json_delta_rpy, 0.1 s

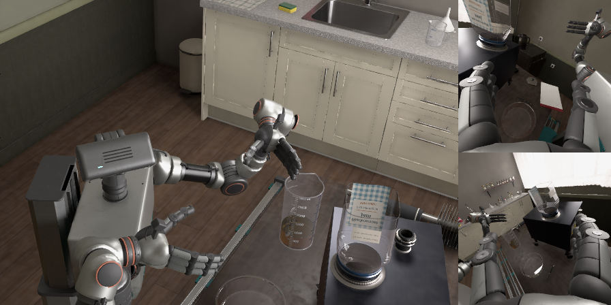R 289 -306 613, 88 44 -15, 41 -89 -21, 126, tips 0 -75 145, 23 74 147, 0 74 147, -23 74 147. L 483 109 501, 1 -99 -16, -97 -5 24, 126, tips 0 76 145, 23 -74 147, 0 -74 147, -23 -74 147. Base. Camera 305 -1199 1487, 3 81 -59, 100 -1 5

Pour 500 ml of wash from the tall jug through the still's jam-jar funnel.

{"right": {"position": {"x": 0.0, "y": 0.0, "z": -7.8}}, "left": {"position": {"x": 0.0, "y": 0.0, "z": -7.8}}}
